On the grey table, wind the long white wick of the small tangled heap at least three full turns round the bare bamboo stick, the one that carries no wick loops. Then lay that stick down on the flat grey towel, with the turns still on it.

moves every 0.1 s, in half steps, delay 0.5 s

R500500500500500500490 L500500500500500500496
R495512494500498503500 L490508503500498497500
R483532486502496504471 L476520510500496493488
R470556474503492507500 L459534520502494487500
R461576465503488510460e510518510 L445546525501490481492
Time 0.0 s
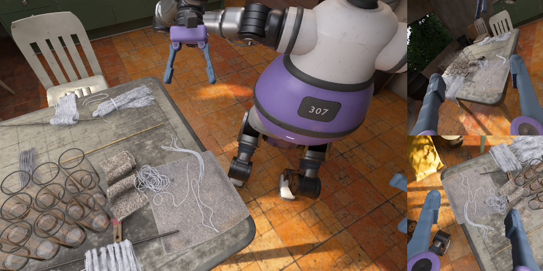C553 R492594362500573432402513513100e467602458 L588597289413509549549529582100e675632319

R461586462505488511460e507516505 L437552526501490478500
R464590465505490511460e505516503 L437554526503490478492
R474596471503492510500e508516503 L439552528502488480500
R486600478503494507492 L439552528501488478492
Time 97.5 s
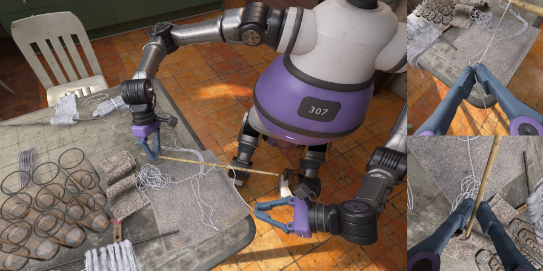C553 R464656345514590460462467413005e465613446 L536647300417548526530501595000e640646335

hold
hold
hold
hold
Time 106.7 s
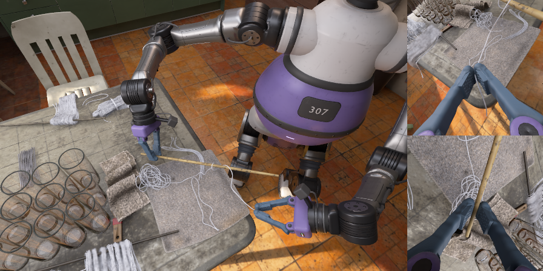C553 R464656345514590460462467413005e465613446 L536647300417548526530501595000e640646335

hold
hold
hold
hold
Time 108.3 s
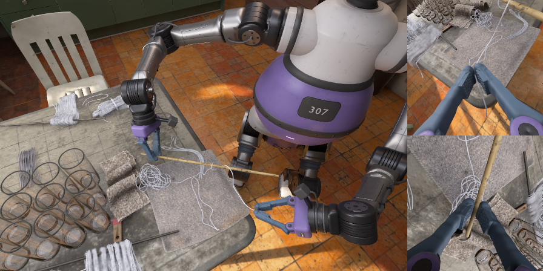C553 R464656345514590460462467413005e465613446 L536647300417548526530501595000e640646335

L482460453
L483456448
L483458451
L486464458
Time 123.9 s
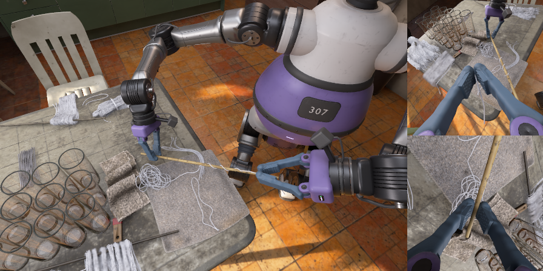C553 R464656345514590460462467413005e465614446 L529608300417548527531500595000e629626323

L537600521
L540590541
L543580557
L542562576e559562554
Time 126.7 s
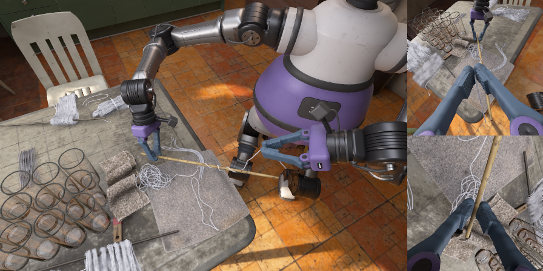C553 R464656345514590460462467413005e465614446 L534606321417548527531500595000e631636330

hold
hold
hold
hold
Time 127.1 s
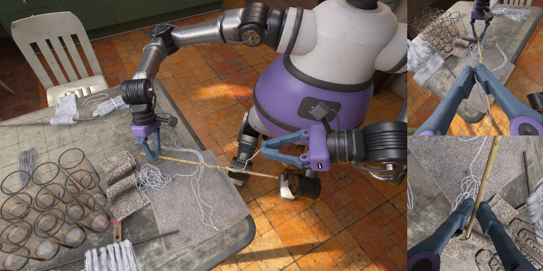C553 R464656345514590460462467413005e465614446 L534606321417548526530501595000e631637330

hold
hold
hold
hold
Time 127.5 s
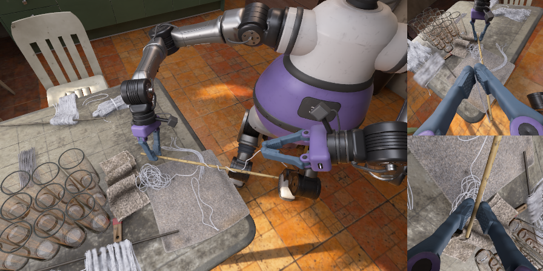C553 R464656345514590460462467413005e465614446 L534606320417548526530501595000e631636330

hold
hold
hold
hold
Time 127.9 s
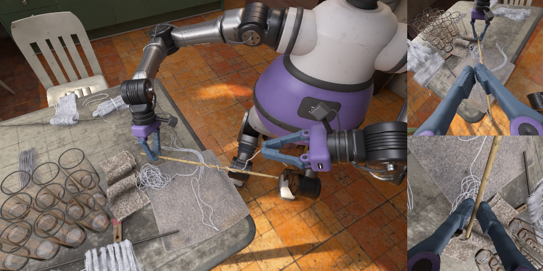C553 R464656345514590460462467413005e465614446 L534606320417548526530501595000e631636330

hold
hold
hold
hold
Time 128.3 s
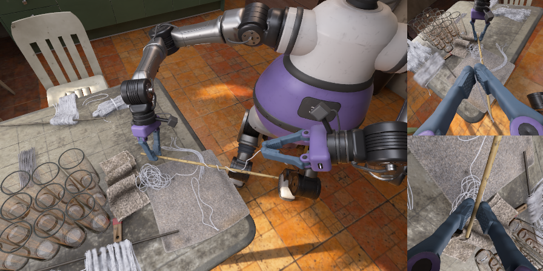C553 R464656345514590460462467413005e465614446 L534606320417548526530501595000e631636330

hold
hold
hold
hold
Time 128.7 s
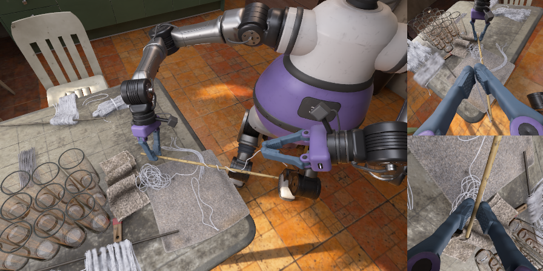C553 R464656345514590460462467413005e465614446 L534606320417548526530501595000e631636330

hold
hold
hold
hold
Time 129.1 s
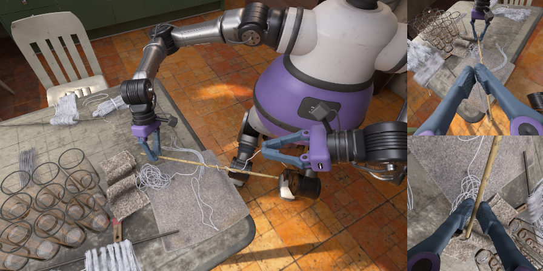C553 R464656345514590460462467413005e465614446 L534606320417548526530501595000e631636330

hold
hold
hold
hold
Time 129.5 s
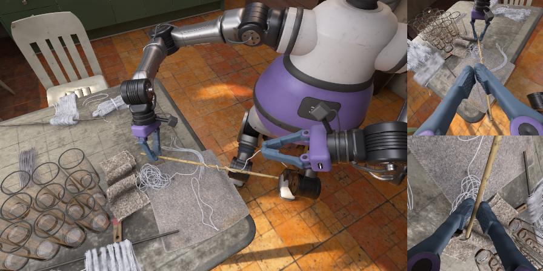C553 R464656345514590460462467413005e465614446 L534606320417548526530501595000e631636330

hold
hold
hold
hold
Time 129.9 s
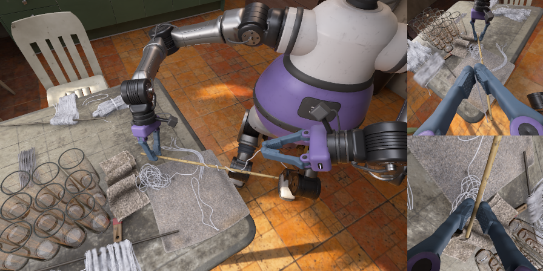C553 R464656345514590460462467413005e465614446 L534606320417548526530501595000e631636330

hold
hold
hold
hold
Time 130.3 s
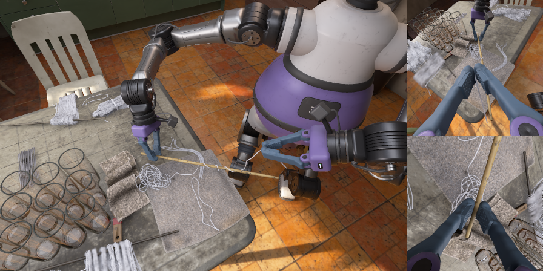C553 R464656345514590460462467413005e465614446 L534606320417548526530501595000e631636330

hold
hold
L495510469
L488524440
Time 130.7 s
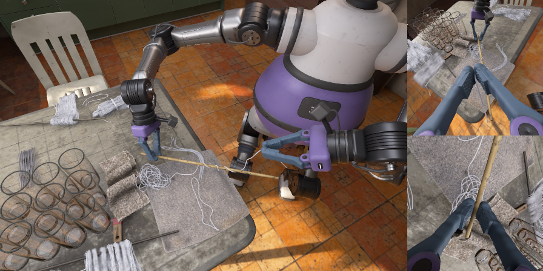C553 R464656345514590460462467413005e465614446 L534606320417548526530501595000e631636330

L489542426
L493558424
L504576436
L514590453
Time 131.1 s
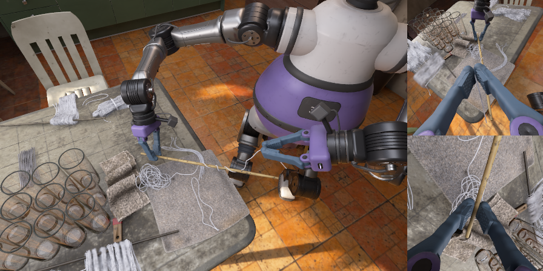C553 R464656345514590460462467413005e465614446 L534607318417548526530501595000e631636329

L521596478
L527596500
L535590527
L540578548
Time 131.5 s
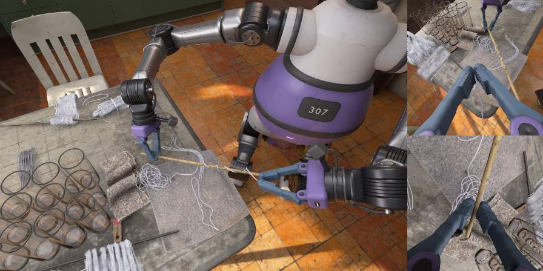C553 R464656345514590460462467413005e465614446 L533619302417548527531500595000e633636328

L539558569
L536536584
L531508591
L524482593e532526538
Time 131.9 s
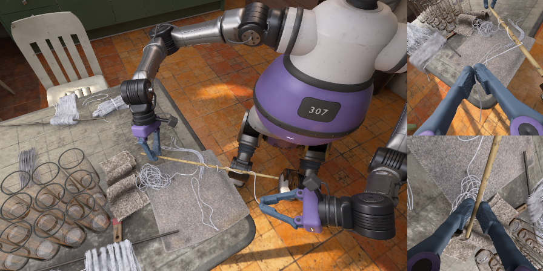C553 R464656345515590460462468413005e465614446 L539640302416548526530501595000e641646335

L513454585
L502434570
L494426547
L490434525
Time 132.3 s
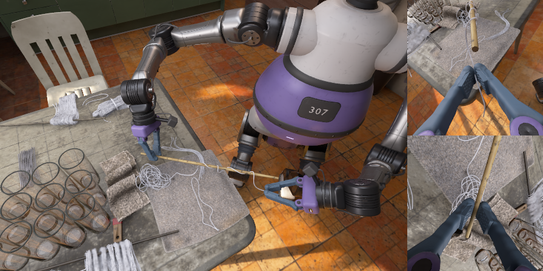C553 R464656345515590460462468413005e465614446 L547649319416548526530501595000e651658347

L492460511
hold
hold
hold
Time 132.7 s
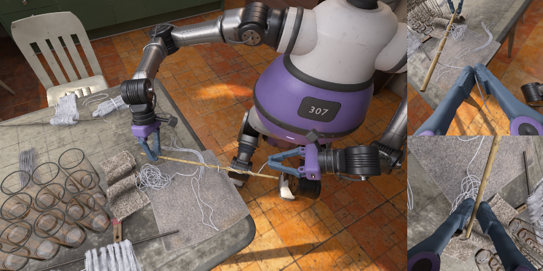C553 R464656345514590460462467413005e465614446 L548636335416548526530501595000e650659349

hold
hold
hold
hold
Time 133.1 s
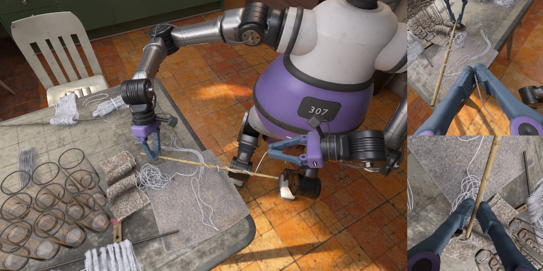C553 R464656345514590460462467413005e465614446 L547631336417549526530501595000e647657347

hold
hold
hold
hold
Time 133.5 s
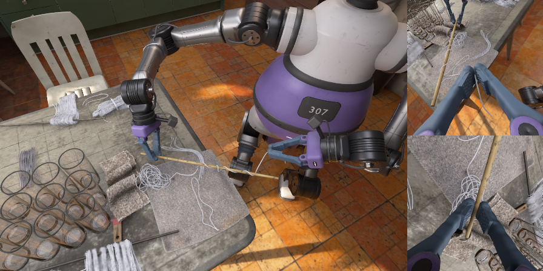C553 R464656345514590460462467413005e465614446 L547631336417548526530501595000e647657348

hold
hold
hold
hold
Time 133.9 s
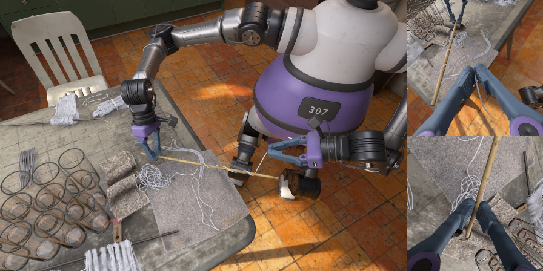C553 R464656345514590460462467413005e465614446 L547631336417548526530501595000e647657348

hold
hold
hold
hold
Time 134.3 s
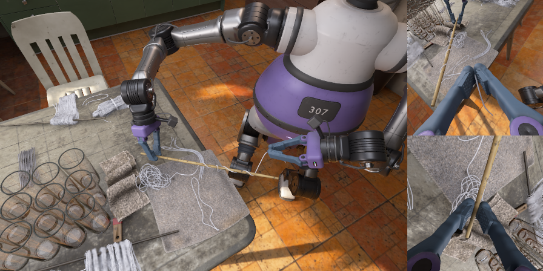C553 R464656345514590460462467413005e465614446 L547631336417548526530501595000e647657348

hold
hold
hold
hold
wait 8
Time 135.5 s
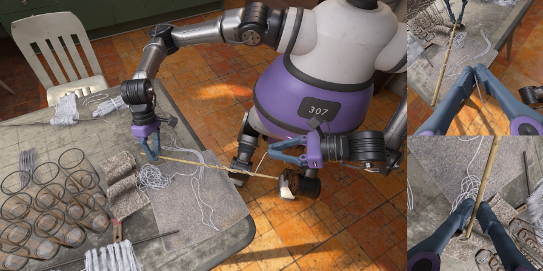C553 R464656345514590460462467413005e465614446 L547631336417548526530501595000e647657348

hold
hold
hold
hold
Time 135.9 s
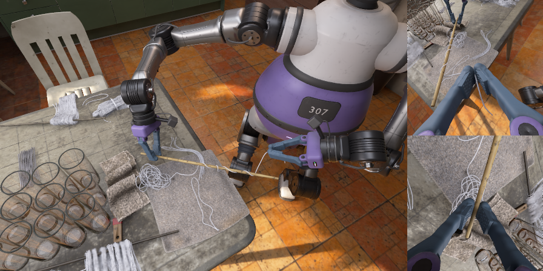C553 R464656345514590460462467413005e465614446 L547631336417548526530501595000e647657348

hold
hold
hold
hold
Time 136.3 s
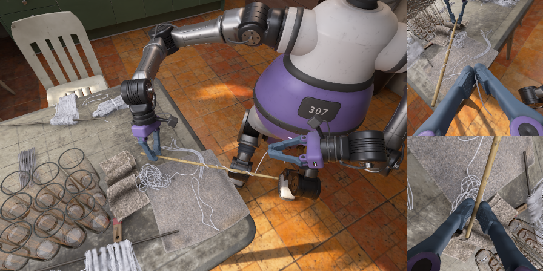C553 R464656345514590460462467413005e465614446 L547631336417548526530501595000e647657348

hold
hold
hold
hold
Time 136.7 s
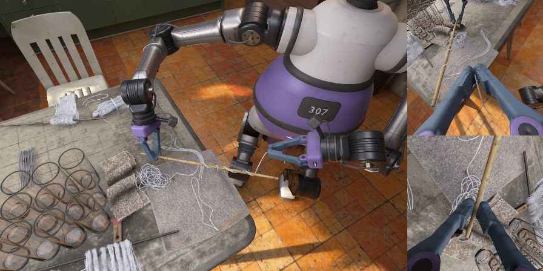C553 R464656345514590460462467413005e465614446 L547631336417548526530501595000e647657348

hold
hold
hold
hold
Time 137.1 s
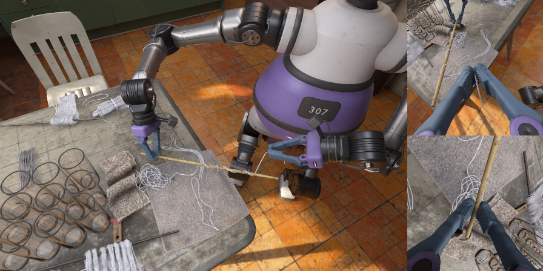C553 R464656345514590460462467413005e465614446 L547631336417548526530501595000e647657348

hold
hold
hold
hold
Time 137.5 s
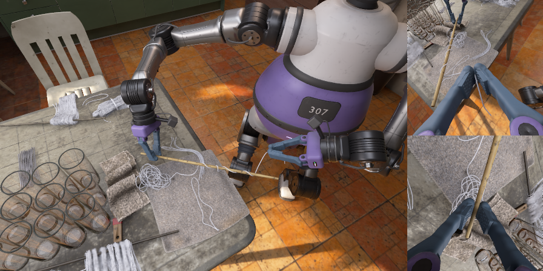C553 R464656345514590460462467413005e465614446 L547631336417548526530501595000e647657348

hold
hold
hold
hold
hold
